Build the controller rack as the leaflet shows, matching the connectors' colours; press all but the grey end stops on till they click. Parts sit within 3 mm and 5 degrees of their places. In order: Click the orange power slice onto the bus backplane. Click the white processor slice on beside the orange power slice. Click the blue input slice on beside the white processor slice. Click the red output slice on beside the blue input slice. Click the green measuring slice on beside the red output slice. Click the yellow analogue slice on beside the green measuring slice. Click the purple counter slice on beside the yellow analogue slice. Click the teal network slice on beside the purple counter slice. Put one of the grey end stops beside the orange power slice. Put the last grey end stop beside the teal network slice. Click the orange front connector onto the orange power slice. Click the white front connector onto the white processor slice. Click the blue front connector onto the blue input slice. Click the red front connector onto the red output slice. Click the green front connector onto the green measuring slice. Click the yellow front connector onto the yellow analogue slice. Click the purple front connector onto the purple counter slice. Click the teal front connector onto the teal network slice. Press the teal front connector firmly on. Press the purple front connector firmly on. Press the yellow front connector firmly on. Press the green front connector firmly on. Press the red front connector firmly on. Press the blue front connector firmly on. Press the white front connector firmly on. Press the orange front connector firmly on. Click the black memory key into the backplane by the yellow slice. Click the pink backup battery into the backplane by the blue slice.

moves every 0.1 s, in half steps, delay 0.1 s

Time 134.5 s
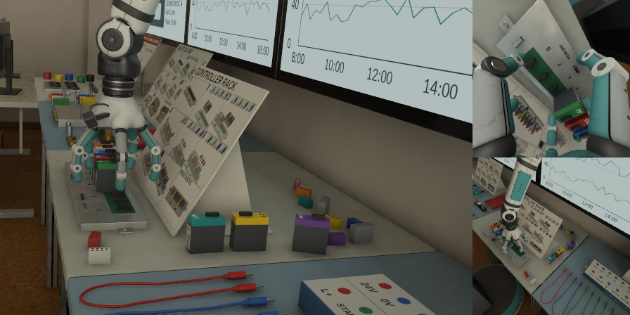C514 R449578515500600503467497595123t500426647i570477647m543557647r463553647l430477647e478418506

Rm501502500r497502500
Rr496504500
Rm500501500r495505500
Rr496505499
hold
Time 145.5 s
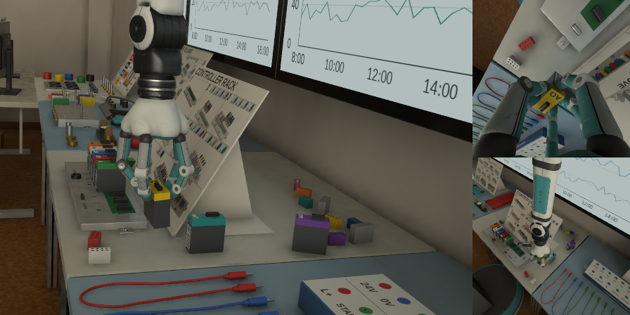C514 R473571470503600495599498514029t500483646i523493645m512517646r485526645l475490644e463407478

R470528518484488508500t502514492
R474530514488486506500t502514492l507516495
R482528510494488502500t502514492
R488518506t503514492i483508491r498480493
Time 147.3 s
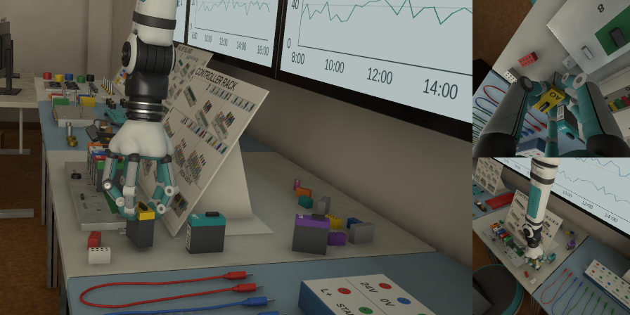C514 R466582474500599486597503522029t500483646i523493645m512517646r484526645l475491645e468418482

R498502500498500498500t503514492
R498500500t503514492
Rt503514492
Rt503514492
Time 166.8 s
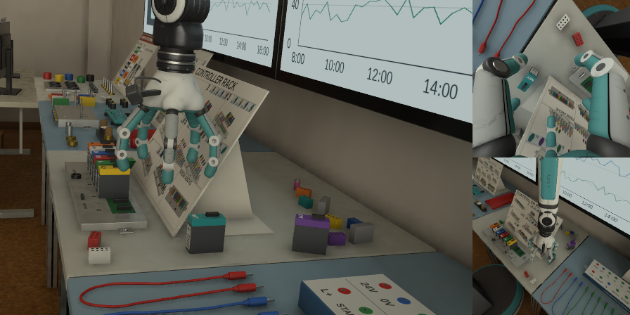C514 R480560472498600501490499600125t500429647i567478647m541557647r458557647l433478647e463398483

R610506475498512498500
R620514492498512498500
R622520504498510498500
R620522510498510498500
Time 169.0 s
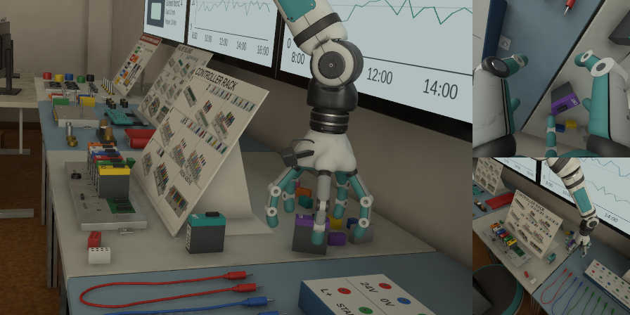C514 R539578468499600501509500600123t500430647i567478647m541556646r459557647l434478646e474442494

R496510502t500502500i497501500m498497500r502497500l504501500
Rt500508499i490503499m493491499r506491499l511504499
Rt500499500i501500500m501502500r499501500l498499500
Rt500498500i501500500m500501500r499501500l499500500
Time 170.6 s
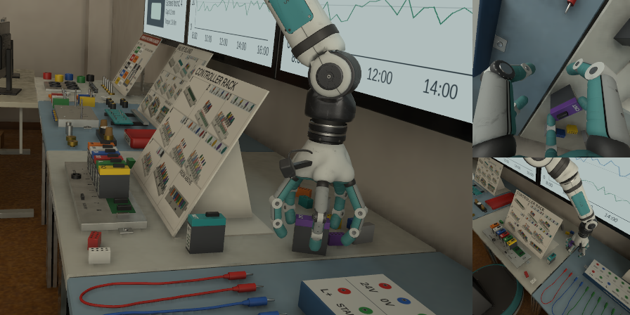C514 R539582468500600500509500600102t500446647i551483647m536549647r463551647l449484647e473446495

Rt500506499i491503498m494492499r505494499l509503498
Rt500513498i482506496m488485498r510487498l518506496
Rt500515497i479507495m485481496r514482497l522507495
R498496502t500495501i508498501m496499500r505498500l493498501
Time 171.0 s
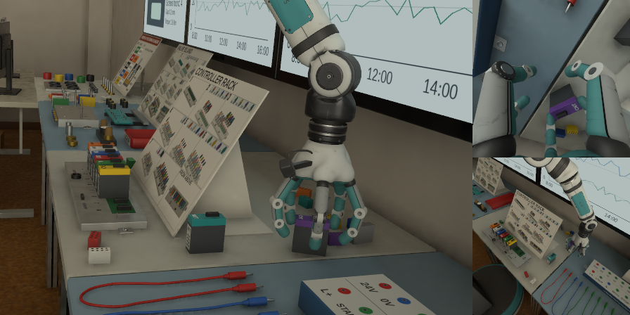C514 R539582468500600500509500600092t500452646i543486645m535544646r465545646l456486645e473446495

R498490502m498504501r504502501
R498484500m496508501r503504501
R498474500m496504500r505502500
R498466500m494503500r506502500
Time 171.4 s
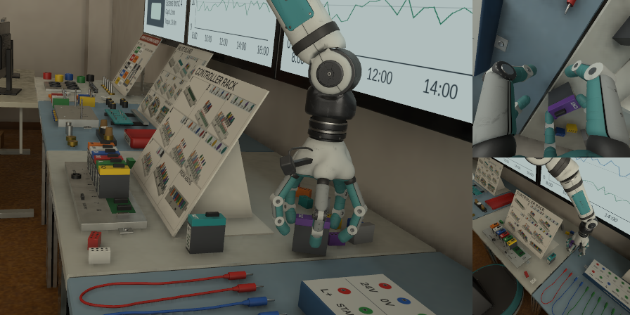C514 R539580468500600500509500600092t500448647i549484646m535542647r465542647l452485646e474444494

R498476502m494501499r507502499l499499500
Rm493501500r508501499
Rm492499500r509500499
Rm491499499r509499499
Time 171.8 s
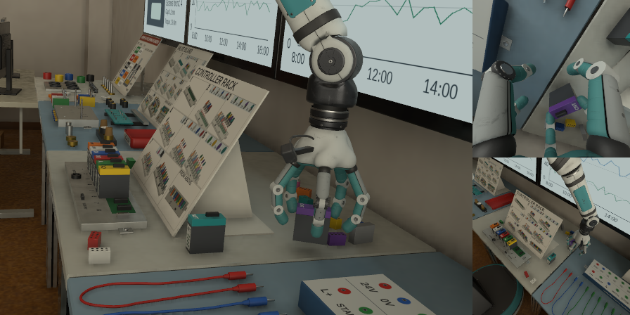C514 R539576468500600500509500600096t500447647i551484646m535546647r465545647l450484646e474439494

Rm490498499r510499499
Rm489497499r510498499
R498496502m489497499
R498494502m488497499r511497499
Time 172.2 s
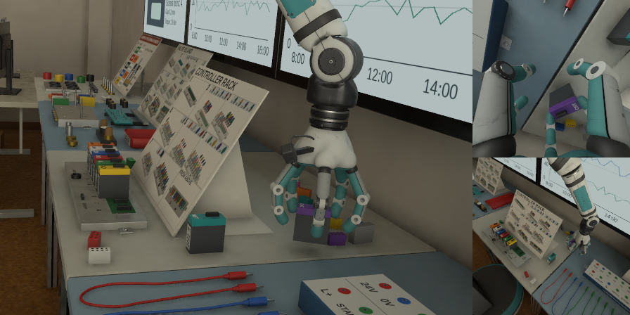C514 R539576468500600500509500600096t500447647i551484646m535546647r466545647l450483646e474439494

Rm488496499r512497499
Rm487496499
Rr513496499
Rm486496499
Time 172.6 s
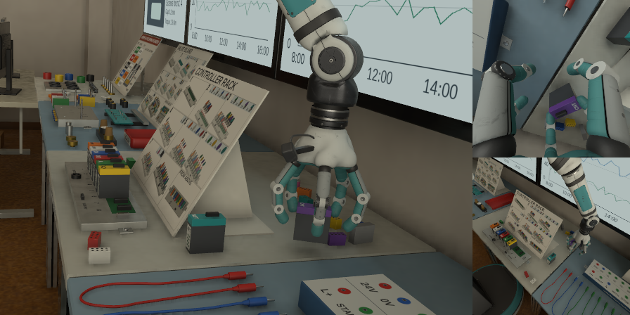C514 R539576468500600500509500600095t500447647i551484646m535545647r466545647l450483646e474439494

R494490500r514496498
R486480500m485495498r515496498
R468466500500496498500r515495498
R444458497500492500500m484495498r516495498
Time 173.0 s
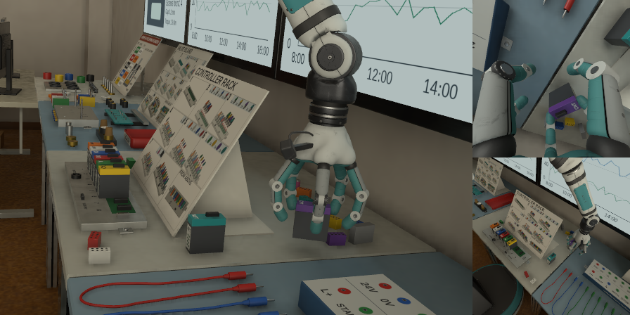C514 R538574468500600500509500600094t500447647i551484646m534544647r466545647l450483646e474436494

R420454495500490500500
R396456495500486500500m483496498r517495498
R382460495500484502500
R376466496500484502500m482496498r518495498
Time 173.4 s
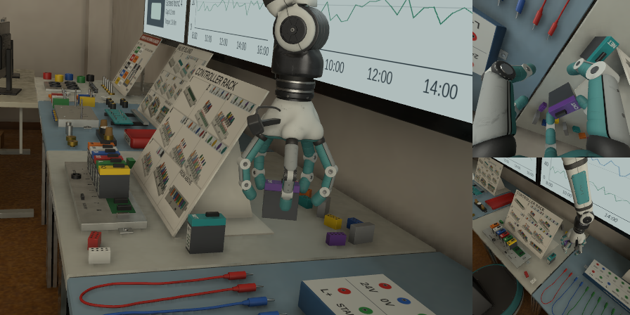C514 R522565467501600500501500600094t500447647i551484646m534544647r466544647l450483646e472416490

R374474502500484502500
R374480510502482502500m481496497r519494497
R378490524502484502500
R387500543500486502500m480496497r520494497
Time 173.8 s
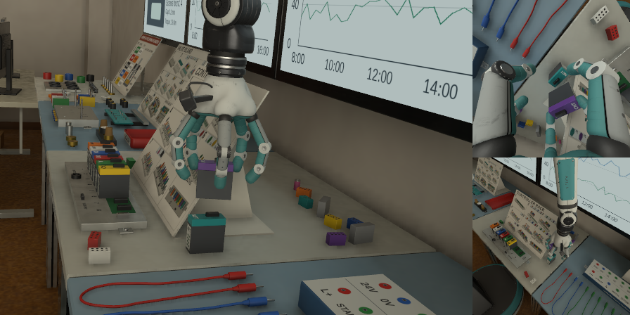C514 R495559467500600500488500599093t500447647i551484646m534544647r466544647l450483646e465401484

R399510565502484504500
R409518583502482504500m479496497r521494497
R423522581502482502500
R443520563504486502500r522494497
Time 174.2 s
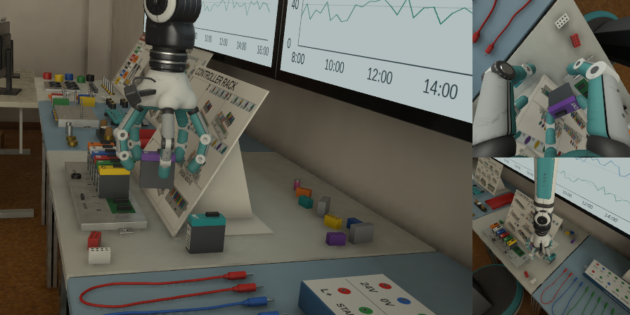C514 R472561480498600501476499597093t500447647i551484646m534543647r466544647l450483646e464397485

R457518551506488500500m478496497
R459520547506490500500m478496496r523494496
R457526549506490500500m477496496
R457532549508490500500
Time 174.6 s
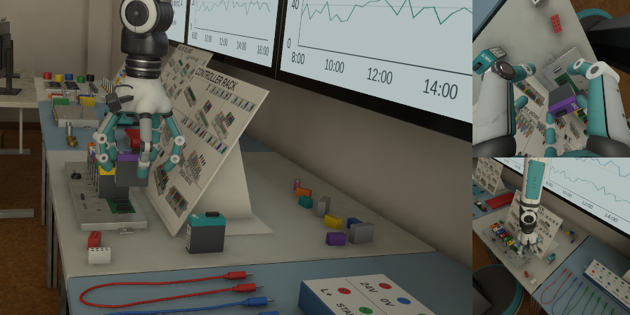C514 R461566493498600504467496594093t500447647i551484646m534544647r466543647l450483646e467402488

R465532540506494500500m476495496r524494496
R480528524504496500500
R490516510m475495496r525494496
hold
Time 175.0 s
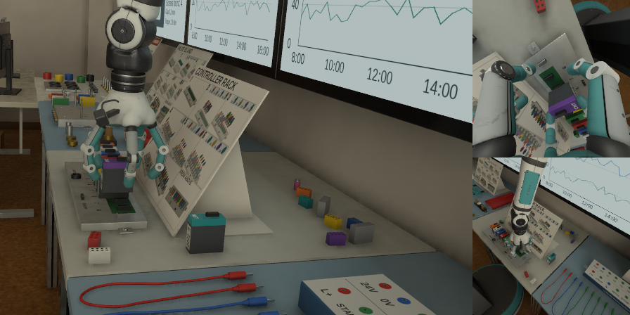C514 R455573501497600508461492592093t500447647i551484646m534543647r466543647l450483646e470410489

R498500500m474495495
Rr526494495
R498498500m473495495
Rr527494495
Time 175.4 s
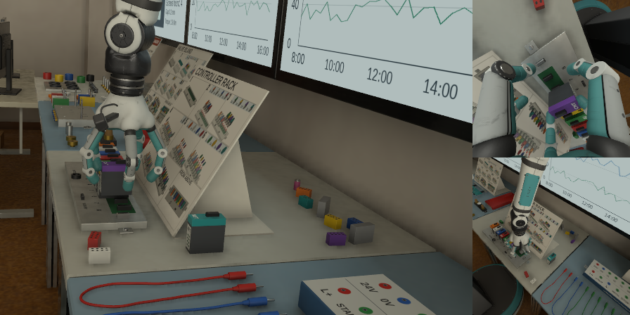C514 R454574501497600508461491592093t500447647i551484646m534544647r466543647l450483646e471411489

hold
Rm472495494
Rr528494494
R500502502498502498500m471495494
R500506502494502496500r529494494
R498506502494500498500
R498506502m470495494r530494494
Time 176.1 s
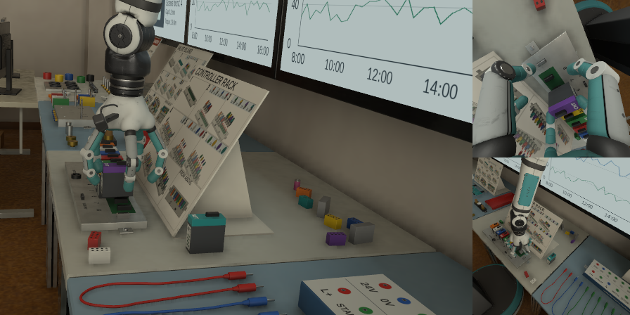C514 R455575501499600506462494592093t500447647i551484646m534543647r466543647l450483646e471412490

R498506500
R498506500m469495493r530494493
R498506500r531494493
R498504500
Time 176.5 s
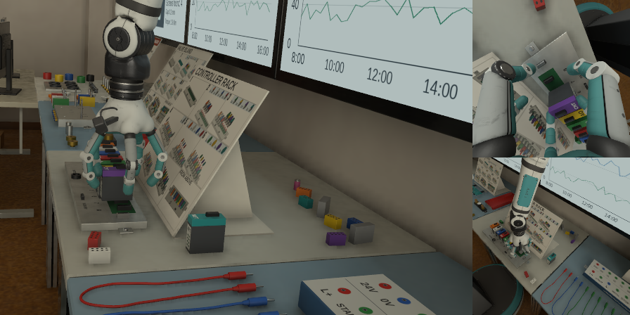C514 R454577502499600505462495592093t500447647i551484646m534543647r466544647l450483646e472414491

Rm468495493
Rr532494493
Rm467495493
Rr533494492
hold
Rm466495492
Rr534494492
Rm465495492
hold
R498502500r535494491
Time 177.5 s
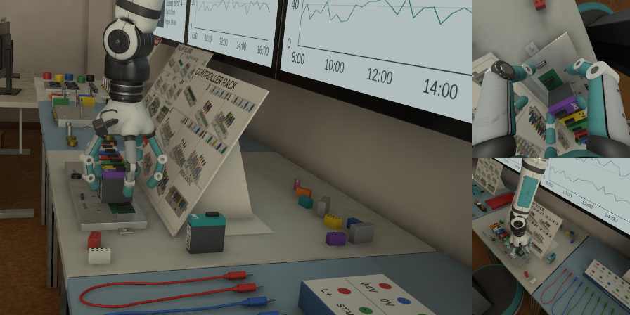C514 R454577502499600505462495592093t500447647i551484646m534544647r466544647l450483646e472415491

R498508500m464495491
R498512500
R498514500r536494491
R498518500498502498500m463495491r536494491
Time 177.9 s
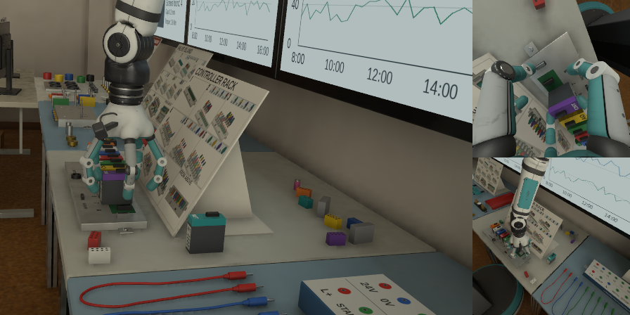C514 R454579502498600505462494592092t500447647i551484646m534543646r466543646l450483646e472416490

R500520500
R500518500m463496492r537494491
Rr538494492
R500508502m463496493
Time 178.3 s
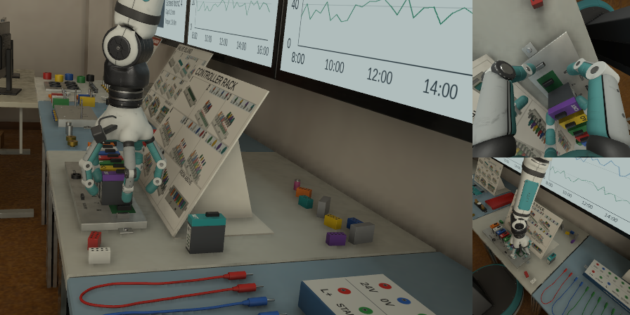C514 R454580501498600507463493593092t500447647i551484646m533543645r466544645l450483646e472417489

R500496502m462496493r539493492
R500492502r540493492
R500488502496498498500r540493491
Rm461496491r540493490
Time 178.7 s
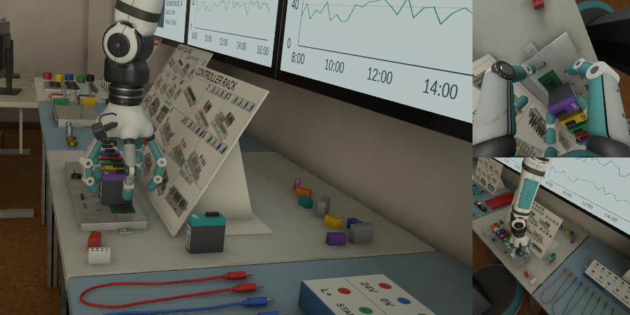C514 R454578501498600505463495593093t500447647i551484646m534543647r466544647l450483646e472416490

R498492502r540493489
Rm460496490
Rr541493489
Rr541494488
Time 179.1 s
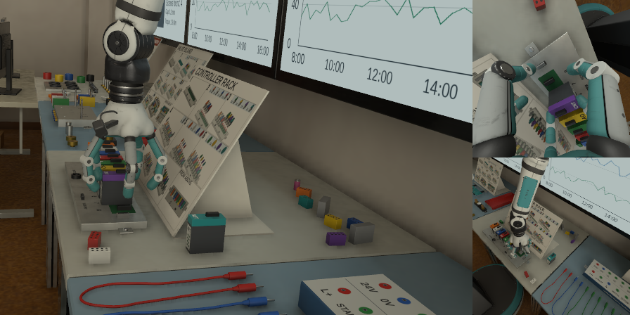C514 R454578502499600504462496592092t500447647i551484646m534543647r467543647l450483646e472416491

Rm460495489r541493488
R498494500t500499500r541494488l499500500
R498496498t500497499i502499500m461497489r539496488l497499500
R500500494t500499500i501500500m460496489r540494487l499500500
R502500492t500497500i504499500m462499490r538497488l496499500
R502500492t500499500i501500500m462497489r539495488l499500500
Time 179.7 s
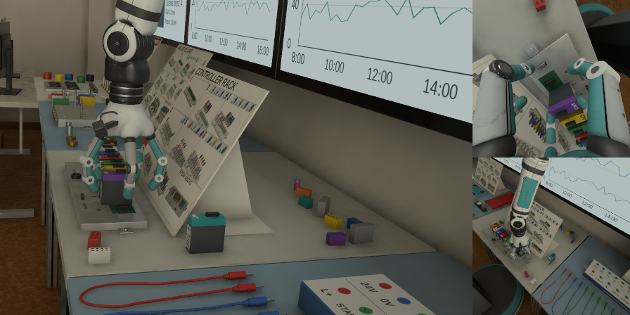C514 R455578501499600504462496592095t500445647i552483646m534544647r466544647l448483646e472416491

R502500490t500496500i504498500m464499490r537497489l496499500
R502498490t500499500i501499500m463497490r538495489l499500500
R504498490t500496500i504498500m465498492r536496491l496499500
R504498490t500499500i501500500m465495492r537493491l499499500
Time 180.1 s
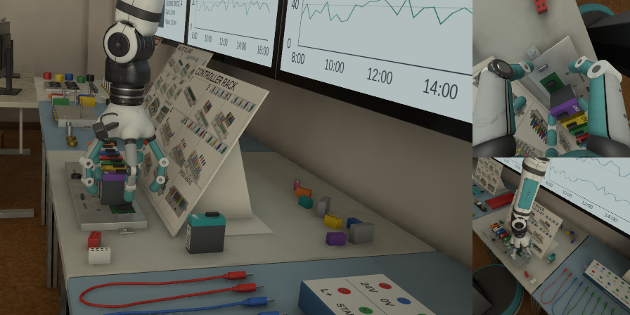C514 R455579500499600504462496592103t500442647i555482646m533550646r466550646l446482646e472416489

R504498490t500496500i504499500m467497493r535495492l495498500
R504498488t500499500i501500500m466494493r535492492l499499500
R504498488t500496500i504499500m468496494r534493493l496499500
R504496488t500499500i502500500m467493493r535490492l499500500
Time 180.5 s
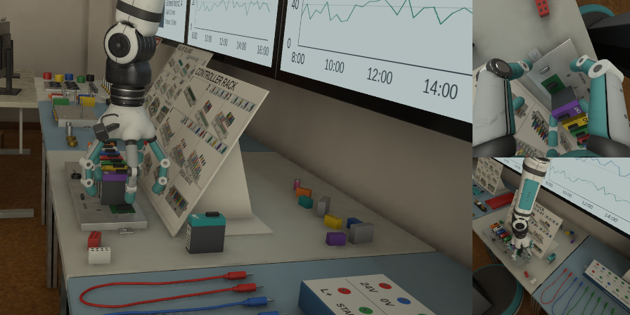C514 R455579499498600504462495592111t500439647i557481646m533555646r466555646l443481646e471416488

R504496488t500496500i505499500m468495494r533492493l496499500
R504498488t500493500i507498500m473495497r532494495l493498500
Rt500490500i509497500m476497498r530496496l490497500
R504496492m477495499r529494497
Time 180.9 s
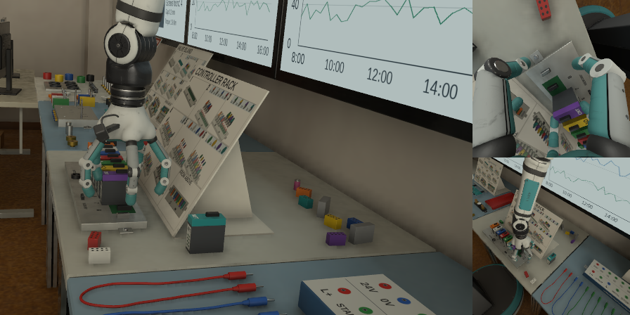C514 R456579497499600504462496592120t500434647i563480647m533560646r466560646l438480647e471416487

Rt500496500m478494499r527493498
Rm478493499r526491498
Rm479491499r524490498
Rm480491499r523489498
Rm481490499r522489498
Rm482490500r521488499
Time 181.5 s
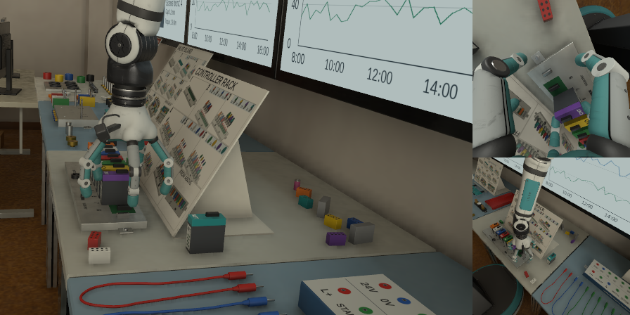C514 R456579497499600504462496593127t500428647i568478646m535562647r467562647l432478646e471415487

Rm483489500r519488499
Rm484489500r518488499
Rm486489500r517488499
Rm487489500r516487499
Rm488489500r515487499
Rm489489500r514487500
Rm490489500r512488500
Rm491489500r511488500
Rm492490500r510488500
Rm493490500r509488500
Rm493492500r508489500
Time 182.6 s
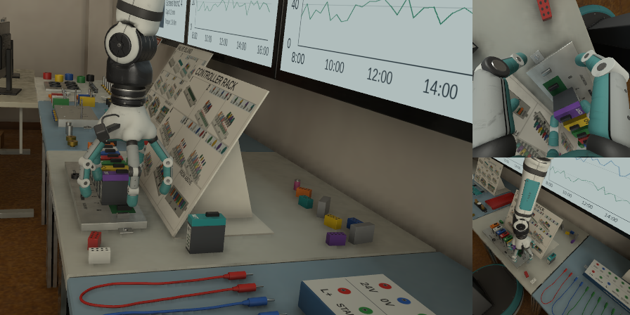C514 R456579497499600504462495592123t500428647i568478646m535559647r465559647l432478646e470415487

Rm494493501r507490500
Rt500501500i499500500m495493501r506490500l501500500
Rt500498500i502499500m497496501r502494501l498499500
Rm499496501r500496501
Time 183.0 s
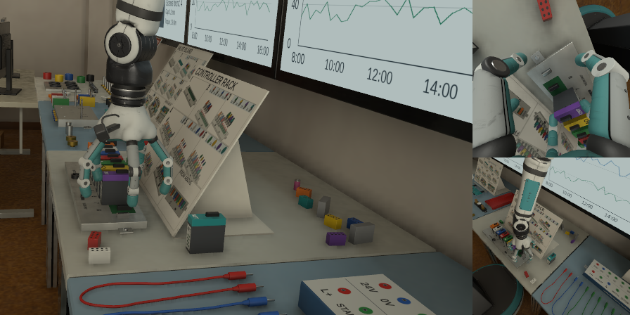C514 R456578497499600505462495592120t500428647i568478646m535557647r465555647l432478646e470415487

Rm501498501r498498501
Rm502498500r497500500l499500500
Rm503499500r495503500
Rm504500500r494507499
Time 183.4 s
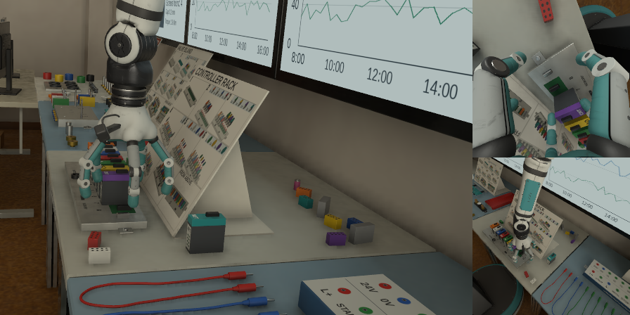C514 R457578496499600505462495592120t500426647i570478647m537556648r463552648l430477647e470415486

Rm505504499r495507499
Rm504505499
Rm503504499r498503499
hold
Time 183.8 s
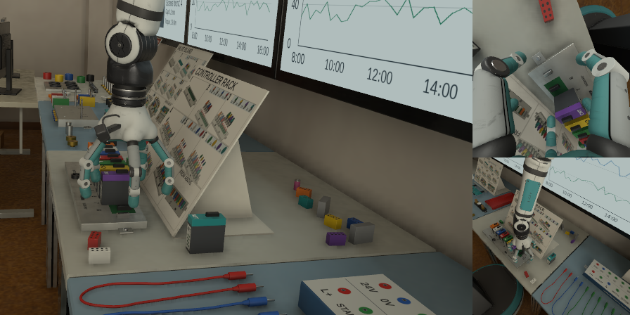C514 R457578496499600505462495592129t500426647i570478647m542558647r458558647l430477647e470415487

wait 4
R498500500
hold
hold
R498482500
R500466498t500503500i498501500m499499500r501498500l502501500
